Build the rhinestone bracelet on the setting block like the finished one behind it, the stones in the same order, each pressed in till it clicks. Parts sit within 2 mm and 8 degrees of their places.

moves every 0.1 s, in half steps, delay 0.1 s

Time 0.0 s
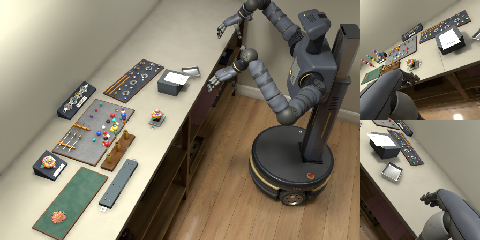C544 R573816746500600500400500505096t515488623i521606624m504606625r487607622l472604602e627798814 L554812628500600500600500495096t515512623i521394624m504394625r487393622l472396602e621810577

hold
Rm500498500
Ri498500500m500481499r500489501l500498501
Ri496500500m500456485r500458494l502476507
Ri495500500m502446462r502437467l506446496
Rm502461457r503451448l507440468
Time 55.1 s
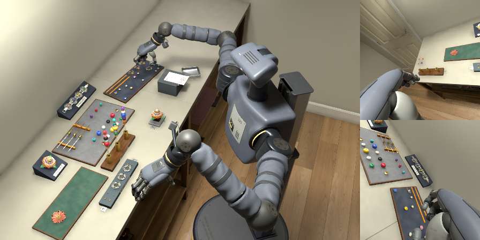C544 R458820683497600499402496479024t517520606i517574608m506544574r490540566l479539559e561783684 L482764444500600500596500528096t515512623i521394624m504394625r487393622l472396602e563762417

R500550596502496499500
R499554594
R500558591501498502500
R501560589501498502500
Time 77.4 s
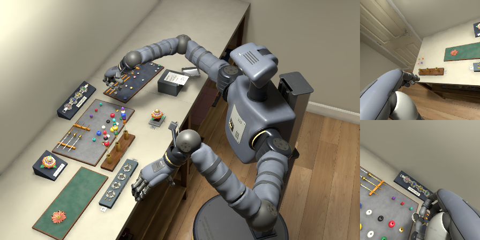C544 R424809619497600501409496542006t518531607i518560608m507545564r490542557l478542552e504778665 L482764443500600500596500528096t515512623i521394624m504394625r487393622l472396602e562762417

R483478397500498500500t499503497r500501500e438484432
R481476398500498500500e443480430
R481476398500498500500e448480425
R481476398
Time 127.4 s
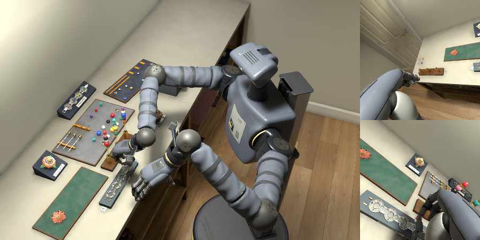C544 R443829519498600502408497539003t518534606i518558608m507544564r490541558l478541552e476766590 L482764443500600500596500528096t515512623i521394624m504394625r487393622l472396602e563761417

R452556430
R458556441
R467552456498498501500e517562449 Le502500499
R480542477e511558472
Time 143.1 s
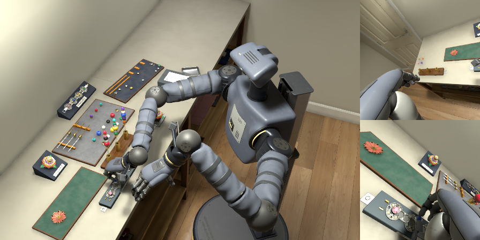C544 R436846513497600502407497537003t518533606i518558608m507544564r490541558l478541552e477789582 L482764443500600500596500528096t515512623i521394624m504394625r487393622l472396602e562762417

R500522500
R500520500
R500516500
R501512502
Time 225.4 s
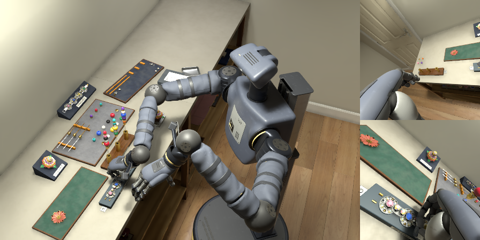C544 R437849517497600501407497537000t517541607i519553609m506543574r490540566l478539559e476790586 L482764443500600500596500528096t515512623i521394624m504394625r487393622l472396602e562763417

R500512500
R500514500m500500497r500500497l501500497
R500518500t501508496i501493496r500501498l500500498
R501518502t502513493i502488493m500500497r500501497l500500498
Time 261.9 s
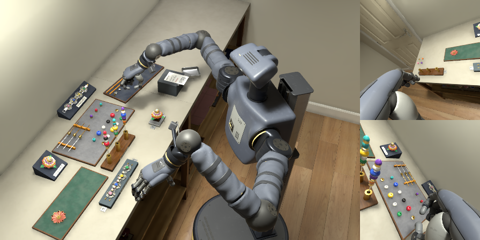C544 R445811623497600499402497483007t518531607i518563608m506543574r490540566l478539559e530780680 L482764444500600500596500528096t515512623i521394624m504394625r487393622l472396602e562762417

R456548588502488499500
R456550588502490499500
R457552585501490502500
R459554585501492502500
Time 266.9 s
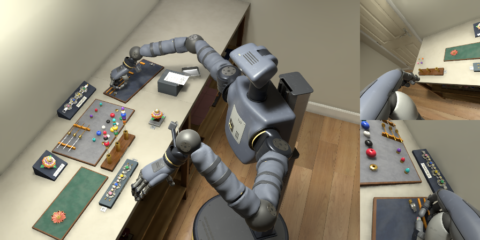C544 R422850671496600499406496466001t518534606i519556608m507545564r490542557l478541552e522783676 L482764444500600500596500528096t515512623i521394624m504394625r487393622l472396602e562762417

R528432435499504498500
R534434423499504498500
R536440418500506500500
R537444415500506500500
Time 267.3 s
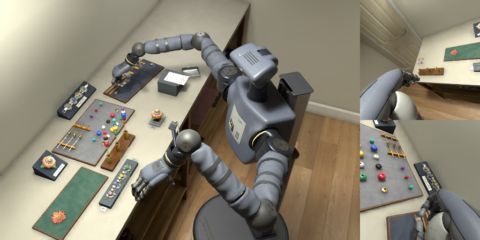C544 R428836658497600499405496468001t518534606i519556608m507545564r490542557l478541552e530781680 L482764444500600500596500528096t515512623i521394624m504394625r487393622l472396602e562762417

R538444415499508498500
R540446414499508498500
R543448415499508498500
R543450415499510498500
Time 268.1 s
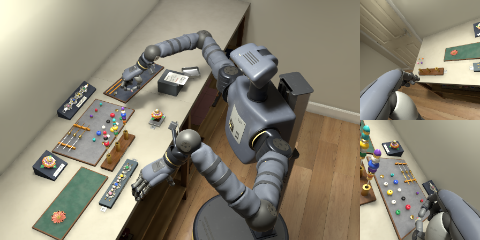C544 R446813621496600500402496481001t518534606i519556608m507545564r490542557l478541552e530780680 L482764444500600500596500528096t515512623i521394624m504394625r487393622l472396602e562762417

R538466406499514498500e437480471 Le500500500
R537474402499514498500e425472461
R533482399500516500500e415470448
R530494397499516498500e408472434
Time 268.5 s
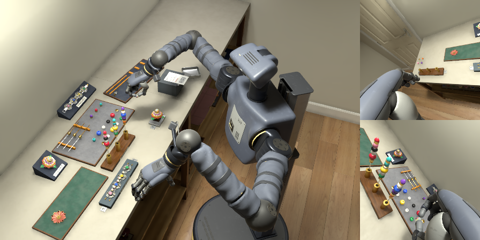C544 R454805600496600500400496491001t518534606i519556608m507545564r490542557l478541552e516776673 L482764444500600500596500528096t515512623i521394624m504394625r487393622l472396602e562762417

R520506395499516498500e406472421
R511518395500518500500e406474403
R501530397500518500500e413482395
R494540401500518500500
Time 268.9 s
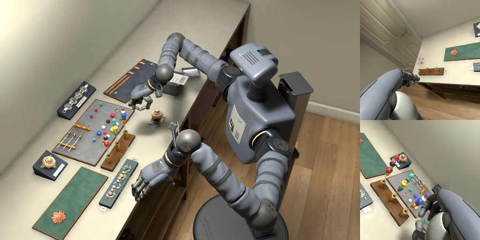C544 R459806577497600501400497504001t518534606i519556608m507545564r490542557l478541552e495770656 L482764444500600500596500528096t515512623i521394624m504394625r487393622l472396602e562762417

R484550408498520501500
R477558411498520501500
R470562417500518500500
R466566421500518500500
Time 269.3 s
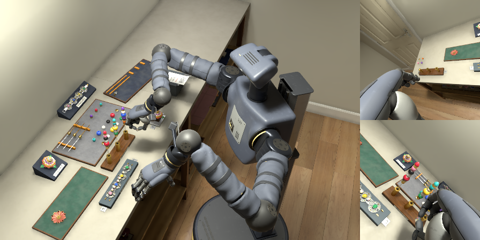C544 R456817556497600501402496518001t518534606i519556608m507545564r490542557l478541552e481771632 L482764443500600500596500528096t515512623i521394624m504394625r487393622l472396602e562762417

R464570426498518501500e476528409
R464572431498518501500
R465570442498514501500
R470566452500512500500
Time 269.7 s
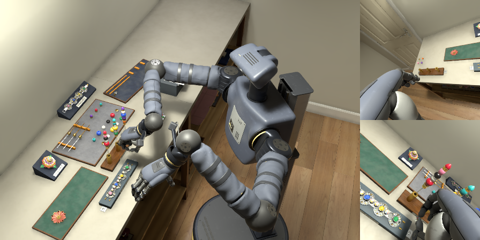C544 R448832539497600501405497532001t518534606i519556608m507545564r490542557l478541552e475778612 L482764443500600500596500528096t515512623i521394624m504394625r487393622l472396602e562762417

R480554472
R489538486
R496518495498500501500
R500504500
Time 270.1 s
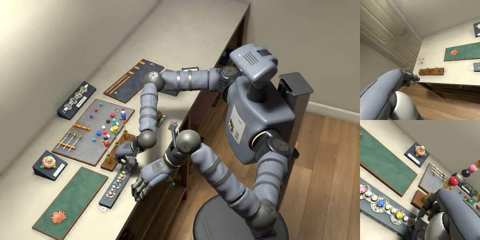C544 R443844532497600502407497537001t518534606i519556608m507545564r490542557l478541552e474785602 L482764443500600500596500528096t515512623i521394624m504394625r487393622l472396602e562762417

hold
hold
R498510501
R498518501
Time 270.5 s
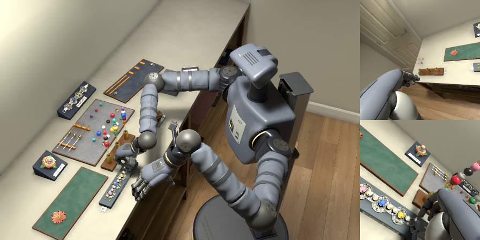C544 R443845532497600501407497537001t518534606i519556608m507545564r490542557l478541552e474785602 L482764443500600500596500528096t515512623i521394624m504394625r487393622l472396602e562762417

R500522500
R500522500
R500516500
R500510500e500498500
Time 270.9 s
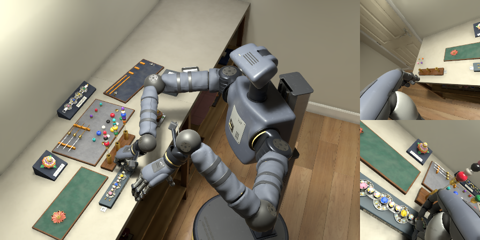C544 R443849532497600501407497537001t518534606i519556608m507545564r490542557l478541552e474788602 L482764444500600500596500528096t515512623i521394624m504394625r487393622l472396602e562762417

hold
hold
hold
hold
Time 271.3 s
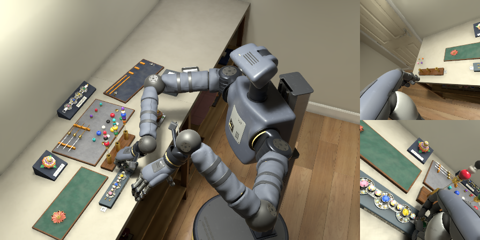C544 R443850532497600501407497537001t518534606i519556608m507545564r490542557l478541552e474788601 L482764443500600500596500528096t515512623i521394624m504394625r487393622l472396602e562762417

hold
hold
R498498501
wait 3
Rt500502500i501498499
Rt500501500i500499500
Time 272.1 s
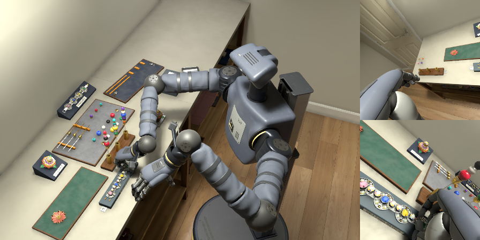C544 R443850532497600501407497537001t518534606i519556608m507545564r490542557l478541552e474788601 L482764443500600500596500528096t515512623i521394624m504394625r487393622l472396602e562762417

Rt500498500i500502500
Rt500496501i499503500
Rt500497500i499505500m500500501r500500501l500500501
Rt500500499m500499505r500500503l500500503
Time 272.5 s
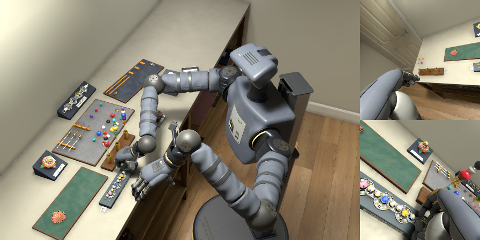C544 R443850532497600501407497537004t518532607i518558608m507545564r490542557l478541552e474788601 L482764443500600500596500528096t515512623i521394624m504394625r487393622l472396602e562762417

R501496502m500499507r500500504l500499503
R501492502t500501500m500499507r500500504l500500503
R501490502m500499504r500497504l500500503
R502494499m500500502r500498504
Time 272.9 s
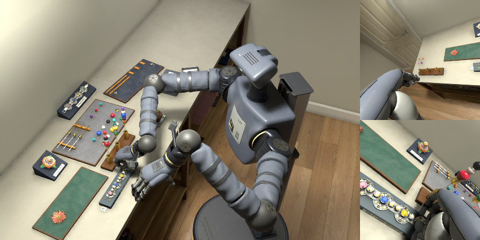C544 R443849532497600501407497537005t518532606i518561608m507544571r490542561l478540556e474787602 L482764443500600500596500528096t515512623i521394624m504394625r487393622l472396602e562762417

Rm500500501r500499503
Rr500500502l501500501
Rm500500501
Rt500505500i501494500l501499502
hold
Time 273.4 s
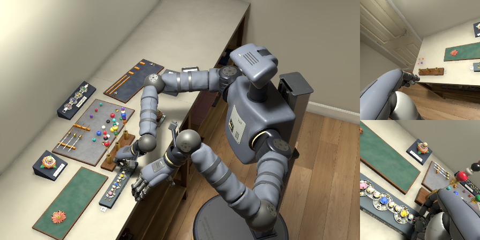C544 R443849532497600501407497537005t518532606i518561608m507543574r490540566l478540558e474787602 L482764443500600500596500528096t515512623i521394624m504394625r487393622l472396602e562762417

Ri501494500
Ri501494499
Rt500501500
Rt500502500
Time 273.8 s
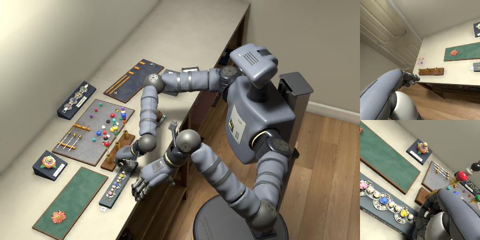C544 R443849532497600501407497537000t518537606i519554608m507543574r490540566l479539560e474787602 L482764443500600500596500528096t515512623i521394624m504394625r487393622l472396602e562762417

R501502502t500504500
R501504502t500504500
R501510502t500500499
R501516502t500502498i500497498m500500499r500500499l500500499
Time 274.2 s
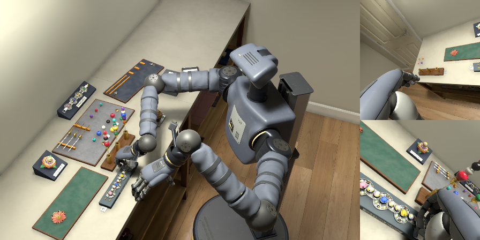C544 R443849532497600501407497537000t517540607i519552608m507543574r490540566l479539560e474787602 L482764443500600500596500528096t515512623i521394624m504394625r487393622l472396602e562762417

R501520502t501504497i501494497m500500497r500500497l500500497
R501524502t502510495i502490495
R501526502t503515492i503486492m500500497r500500497l501500497
Rm500500497r500500497
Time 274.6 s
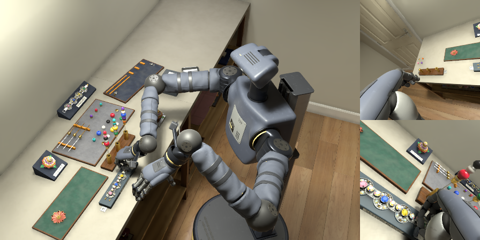C544 R443850532496600501407496537000t517540605i520551606m507543572r490540564l479539557e474788602 L483764444500600500596500528096t515512623i521394624m504394625r487393622l472396602e562762417

Rm500500497l501501498
Rm500500497r500500497l500501498
Rm500500497l500500498
R501514502t502513493i502488493m500500499
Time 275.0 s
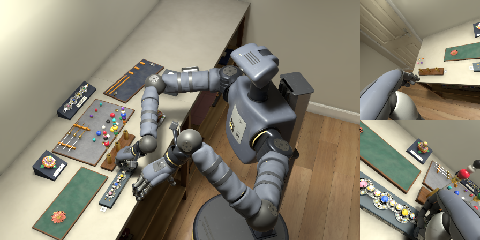C544 R443850532496600500407496537000t517540604i520551606m507543568r490540561l479540555e474788602 L483764444500600500596500528096t515512623i521394624m504394625r487393622l472396602e562762417

R501496502t501504498i500498498m500500502r500500502l500500502
R504478503t500494501i498509501m499501504r500501506l500500503
R504462505t500490503i498513502m499500503r500501505l500499503
R514450515500496500500m500500502r500501503l500500502e499470521
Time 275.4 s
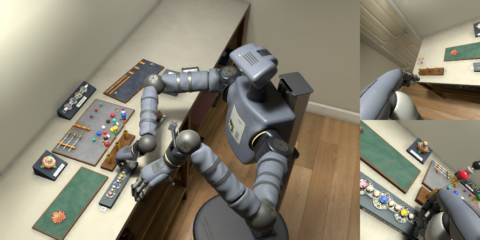C544 R443849532497600501407497537000t517540605i519553606m507544569r490540562l478540555e474788602 L482764443500600500596500528096t515512623i521394624m504394625r487393622l472396602e562762417

R529440532500492500500t500494501i499506501m500500502r500500502l500500502e500458540
R540434550500486500500m500500502
R545434565500482500500t500499499m500500502l500500502
R543434575500480500500m500500502l501500501
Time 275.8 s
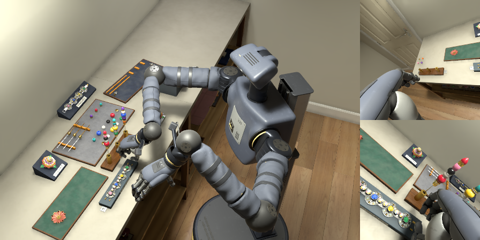C544 R449836539497600501405497531009t517530607i518564608m506544572r490540566l478540558e475780611 L482764443500600500596500528096t515512623i521394624m504394625r487393622l472396602e562762417

R535436581502478499500m500500502
R525434583502476499500
R515434586502476499500e550470611
R509434587499476498500e562474608
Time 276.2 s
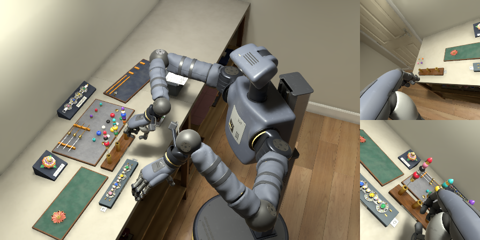C544 R457822556496600501401496515009t517530606i517565608m506543574r490540566l479540559e481773633 L482764443500600500596500528096t515512623i521394624m504394625r487393622l472396602e562762417

R506434586499474498500
R508434585500474500500
R511434586500476500500
R515436586502476499500
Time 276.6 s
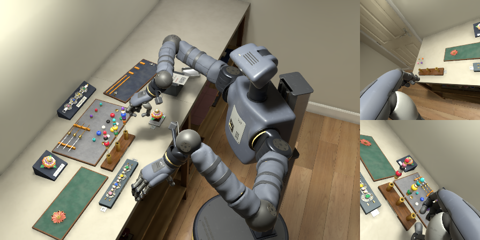C544 R458807575496600499400496496009t517530606i517565608m506543574r490540566l479540559e496770656 L482764444500600500596500528096t515512623i521394624m504394625r487393622l472396602e562762417

R520438586502476499500
R524438586500478500500
R527440587500478500500
R529442586502478499500
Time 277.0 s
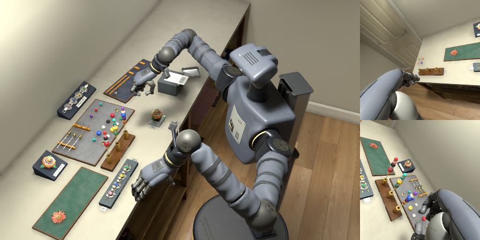C544 R463793594496600499402496479009t517530606i517565608m506543574r490540566l479540559e514772672 L482764444500600500596500528096t515512623i521394624m504394625r487393622l472396602e562762417

R529442586502480499500
R525444583500484500500
R523450575500486500500
R519460562502490499500
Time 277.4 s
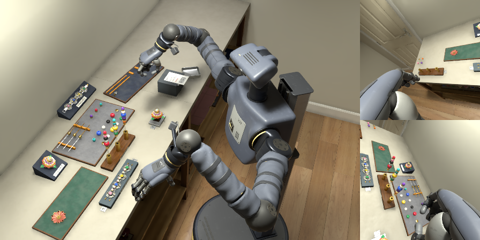C544 R469780613496600498407496464009t517530606i517565608m506543574r490540566l479540559e529777679 L482764444500600500596500528096t515512623i521394624m504394625r487393622l472396602e562762417

R512474543
R507486523
R503494510
hold
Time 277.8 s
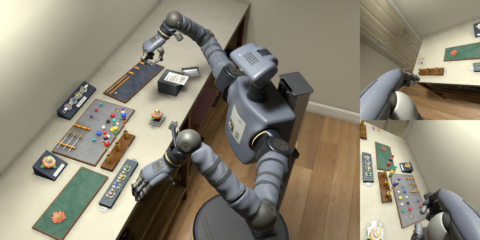C544 R472774623496600499408496460009t517530606i517565608m506543574r490540566l479540559e534779681 L482764444500600500596500528096t515512623i521394624m504394625r487393622l472396602e562762417

hold
hold
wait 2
R501502497
hold
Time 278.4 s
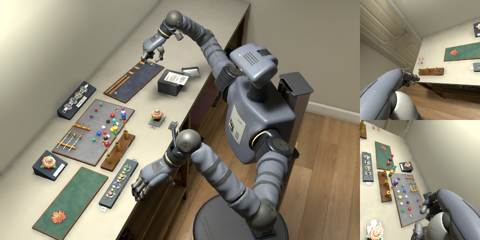C544 R472774623497600499408496460009t517530606i517565608m506543574r490540566l479540559e533778681 L482764444500600500596500528096t515512623i521394624m504394625r487393622l472396602e562762417

hold
hold
B500500502
B501500508
B503500517
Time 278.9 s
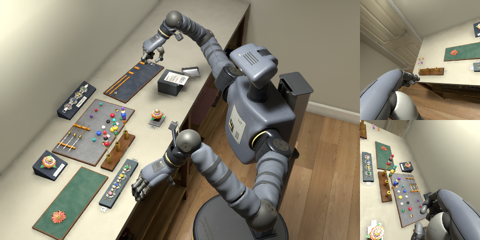C544 R472774623497600499408496460009t517530606i517565608m506543574r490540566l479540559e533779681 L482764443500600500596500528096t515512623i521394624m504394625r487393622l472396602e562762417

B505500527
R498500496 L500502496 B507500537
R497500495 B508500546
L501500497 B509501553
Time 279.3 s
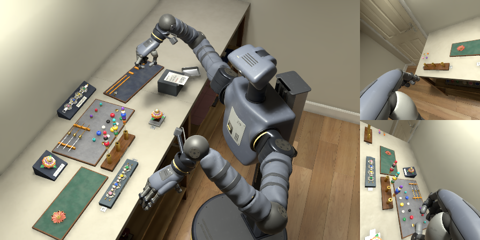C544 R464774612497600498412496453009t517530606i517565608m506543574r490540566l479540559e523779676 L489764434500600500593500536096t515512623i521394624m504394625r487393622l472396602e570762415

B511501560
B513501566
L502500499 B514501573
R498500496 B514501579
